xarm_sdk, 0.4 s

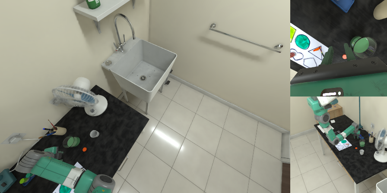R -132 453 120, -14 13 -98, 66 75 0, 36. Base. Camera 251 33 869, 36 23 -91, 55 -84 0
arm.set_servo_cartesian([-131.6, 452.9, 120.5, 179.8, -10.9, 138.7])
arm.set_gripper_position(275)
base.move(0.0, 0.0, 0.0)

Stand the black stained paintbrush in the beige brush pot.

arm.set_servo_cartesian([-157.5, 356.1, 86.5, 180.1, 13.3, 143.4])
base.move(-0.1, 0.0, 0.0)
